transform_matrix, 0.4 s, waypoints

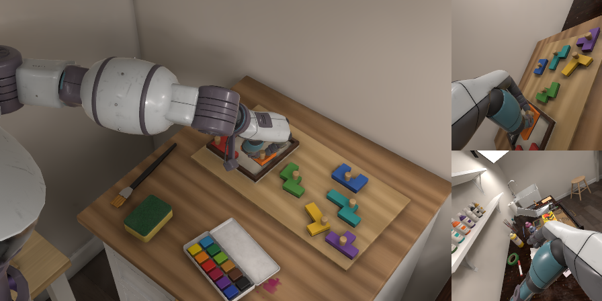R 503 -559 282, 85 -11 -52, -23 -96 -17, 119, tips 21 -14 152, 30 130 154, 6 130 155. L 699 118 99, 20 27 -94, -85 52 -3, 1, tips 21 -43 153, 24 -73 155, 9 -56 79. Base. Camera -23 -399 1082, 51 44 -74, 65 -76 -1
right matrix: 0.475 -0.228 0.850 0.503 -0.263 -0.958 -0.110 -0.559 0.840 -0.171 -0.515 0.282; gripper: 0.119; thumb: 0.021 -0.014 0.152; index: 0.030 0.130 0.154; middle: 0.006 0.130 0.155
left matrix: -0.482 -0.853 0.202 0.699 -0.809 0.522 0.272 0.118 -0.337 -0.033 -0.941 0.099; gripper: 0.001; thumb: 0.021 -0.043 0.153; index: 0.024 -0.073 0.155; middle: 0.009 -0.056 0.079
base: 0.000 0.000 0.000

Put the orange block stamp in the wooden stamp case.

right matrix: 0.476 -0.229 0.849 0.503 -0.264 -0.958 -0.110 -0.559 0.839 -0.171 -0.516 0.282
left matrix: -0.417 -0.892 0.176 0.693 -0.842 0.452 0.296 0.131 -0.344 -0.025 -0.939 0.083; gripper: 0.000; thumb: 0.022 -0.051 0.150; index: 0.025 -0.064 0.152
